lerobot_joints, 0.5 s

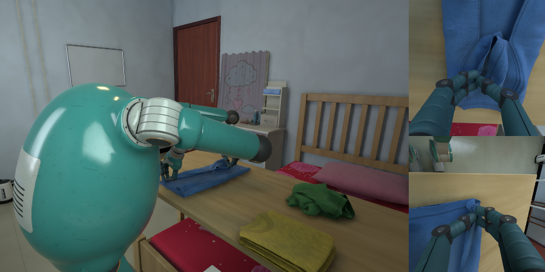R joints 76 40 -78 129 57 -61 20, 286 63 848, 2 51 -86, 4 86 51, 0, tips 0 -8 145, 12 4 147, -12 4 146. L joints 102 2 -80 26 93 -82 -49, 575 -73 865, 0 1 -100, 5 100 1, 0, tips 0 5 146, 12 -5 147, -12 -4 147. Torso joints 463. Base. Camera -298 -691 1273, 72 65 -24, 67 -74 1
{"right_j1.pos": 75.7, "right_j2.pos": 39.6, "right_j3.pos": -77.7, "right_j4.pos": 129.1, "right_j5.pos": 56.7, "right_j6.pos": -60.9, "right_j7.pos": 19.8, "right_grip.pos": 0, "right_thumb_x.pos": 0.0, "right_thumb_y.pos": -8.4, "right_thumb_z.pos": 145.0, "right_index_x.pos": 11.5, "right_index_y.pos": 4.0, "right_index_z.pos": 147.0, "right_middle_x.pos": -11.5, "right_middle_y.pos": 4.1, "right_middle_z.pos": 146.4, "left_j1.pos": 102.0, "left_j2.pos": 2.2, "left_j3.pos": -80.5, "left_j4.pos": 25.8, "left_j5.pos": 92.8, "left_j6.pos": -82.3, "left_j7.pos": -49.1, "left_grip.pos": 0, "left_thumb_x.pos": 0.0, "left_thumb_y.pos": 5.4, "left_thumb_z.pos": 145.9, "left_index_x.pos": 11.5, "left_index_y.pos": -4.9, "left_index_z.pos": 146.5, "left_middle_x.pos": -11.5, "left_middle_y.pos": -4.5, "left_middle_z.pos": 146.7, "t1.pos": 463.0, "forward.pos": 0.0, "left.pos": 0.0, "turn_left.pos": 0.0}

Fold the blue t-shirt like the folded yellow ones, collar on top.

{"right_j1.pos": 75.6, "right_j2.pos": 40.7, "right_j3.pos": -77.7, "right_j4.pos": 130.0, "right_j5.pos": 57.1, "right_j6.pos": -61.1, "right_j7.pos": 19.6, "right_grip.pos": 0, "right_thumb_x.pos": 0.0, "right_thumb_y.pos": 6.0, "right_thumb_z.pos": 138.2, "right_index_x.pos": 11.5, "right_index_y.pos": -8.4, "right_index_z.pos": 140.6, "right_middle_x.pos": -11.5, "right_middle_y.pos": -7.1, "right_middle_z.pos": 141.3, "left_j1.pos": 102.5, "left_j2.pos": 6.1, "left_j3.pos": -85.7, "left_j4.pos": 38.7, "left_j5.pos": 92.2, "left_j6.pos": -75.6, "left_j7.pos": -39.1, "left_grip.pos": 0, "left_thumb_x.pos": 0.0, "left_thumb_y.pos": -11.6, "left_thumb_z.pos": 136.8, "left_index_x.pos": 11.5, "left_index_y.pos": 7.4, "left_index_z.pos": 140.9, "left_middle_x.pos": -11.5, "left_middle_y.pos": 7.8, "left_middle_z.pos": 141.1, "t1.pos": 462.8, "forward.pos": -0.1, "left.pos": -0.2, "turn_left.pos": 0.0}
